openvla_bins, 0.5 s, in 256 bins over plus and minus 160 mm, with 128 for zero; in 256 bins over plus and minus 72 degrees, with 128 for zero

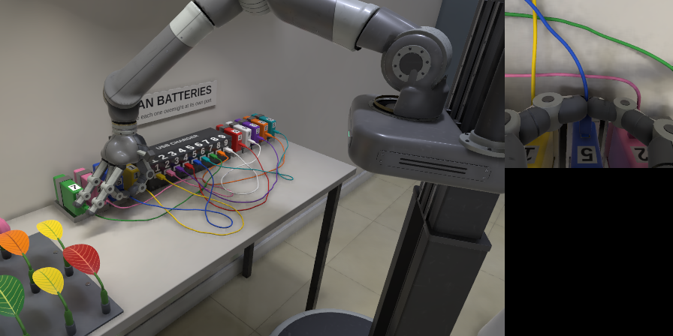R -330 74 1027, -7 93 37, -62 25 -75, 0, tips 0 -13 158, 30 123 158, 0 7 160, -30 122 159. Base. Camera 608, 8 -89 -46

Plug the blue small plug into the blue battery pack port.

123 125 130 128 124 127 0 128 128 128 128 128 128 128 128 128 128 131 126 128 128 128
